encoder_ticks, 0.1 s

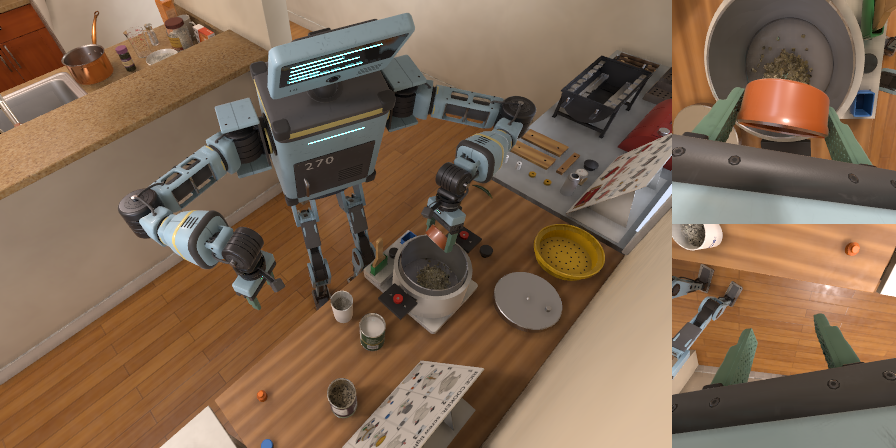R joints 110 62 -86 111 94 -96 3, 441 -323 310, 0 0 -100, 71 -70 -1, 62. L joints 100 57 -89 127 77 -75 -14, 419 204 238, 20 -17 -97, -98 -11 -18, 81. Torso joints 474. Base. Camera 982 -256 1209, -60 16 -79, 34 94 -7
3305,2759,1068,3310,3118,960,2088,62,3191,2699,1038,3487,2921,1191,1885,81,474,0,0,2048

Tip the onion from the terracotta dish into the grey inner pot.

3305,2758,1068,3310,3118,959,2088,62,3203,2772,1028,3469,3016,1153,1891,75,474,0,0,2048
